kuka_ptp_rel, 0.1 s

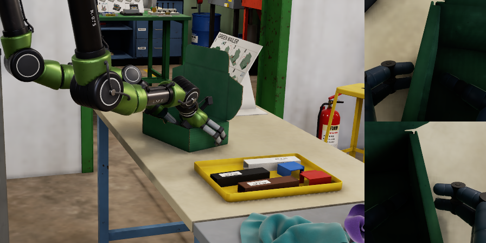R joints -12 4 82 23 -46 80, 628 -132 819, 63 -27 -73, -14 -96 23, 36, tips 0 -34 135, 12 19 131, -12 19 131. L joints -10 4 80 31 -45 75, 629 124 811, 63 20 -75, 13 -98 -15, 34, tips 0 28 129, 12 -23 130, -12 -24 130. Torso joints 688. Base. Camera -621 -1474 1384, 61 74 -26, 78 -63 3

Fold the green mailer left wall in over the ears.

R: PTP_REL {A1 0.03, A2 0.14, A3 -0.22, A4 0.05, A5 0.01, A6 -0.05}
R: GRIP(59.0)
R: SET_index({index_x 0.0, index_y 1.5, index_z 0.1})
R: SET_middle({middle_x 0.0, middle_y 1.7, middle_z 0.1})
L: PTP_REL {A1 0.02, A2 0.14, A3 -0.22, A4 0.04, A5 0.01, A6 -0.04}
L: GRIP(54.4)
